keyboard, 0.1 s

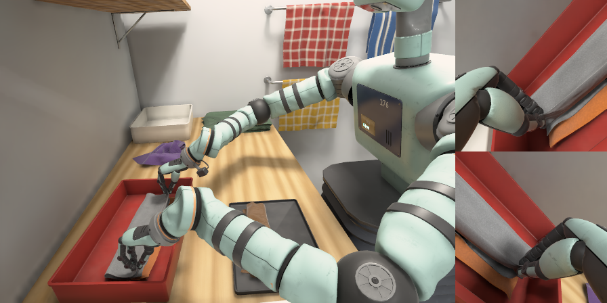R -203 434 665, -25 97 1, -97 -25 3, 0, tips 10 33 106, 14 43 105, 3 42 106. L -213 434 398, -25 97 1, 97 25 -3, 0, tips 10 -31 105, 14 -42 105, 3 -40 105. Base. Camera 1258, -2 43 90, 100 5 0

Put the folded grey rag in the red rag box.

R> d1 f2 L> d1 f3
